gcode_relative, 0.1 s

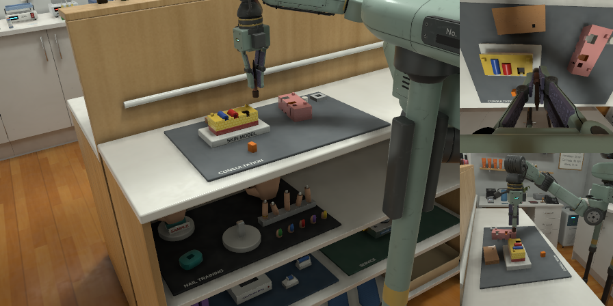R 700 198 150, 0 -1 -100, 19 -98 1, 9. Base. Camera -405 555 525, 87 -21 -45, -28 -96 -8

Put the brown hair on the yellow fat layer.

G91 G1 X-5.7 Y10.4 Z-6.3 A-0.1 B0.1 C-0.9 S7.1
